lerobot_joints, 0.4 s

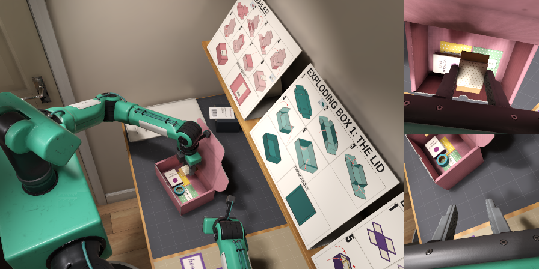R joints 69 51 -92 118 76 -41 3, 499 -82 162, 15 62 -77, 90 -40 -15, 45. L joints 48 37 -60 108 59 -101 61, 529 175 127, 0 1 -100, 4 -100 -1, 41. Torso joints 732. Base. Camera 141 -590 1335, 32 56 -76, 89 -46 4
{"right_j1.pos": 68.6, "right_j2.pos": 50.5, "right_j3.pos": -92.0, "right_j4.pos": 118.2, "right_j5.pos": 75.5, "right_j6.pos": -40.9, "right_j7.pos": 3.2, "right_grip.pos": 41, "left_j1.pos": 48.0, "left_j2.pos": 37.1, "left_j3.pos": -59.8, "left_j4.pos": 107.8, "left_j5.pos": 59.1, "left_j6.pos": -101.0, "left_j7.pos": 61.1, "left_grip.pos": 38, "t1.pos": 731.7, "forward.pos": 0.0, "left.pos": 0.0, "turn_left.pos": 0.0}

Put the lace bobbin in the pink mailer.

{"right_j1.pos": 68.6, "right_j2.pos": 50.5, "right_j3.pos": -92.0, "right_j4.pos": 118.3, "right_j5.pos": 75.4, "right_j6.pos": -40.9, "right_j7.pos": 3.3, "right_grip.pos": 41, "left_j1.pos": 46.1, "left_j2.pos": 29.3, "left_j3.pos": -63.4, "left_j4.pos": 101.0, "left_j5.pos": 53.4, "left_j6.pos": -97.8, "left_j7.pos": 63.1, "left_grip.pos": 36, "t1.pos": 731.7, "forward.pos": 0.0, "left.pos": 0.0, "turn_left.pos": 0.0}
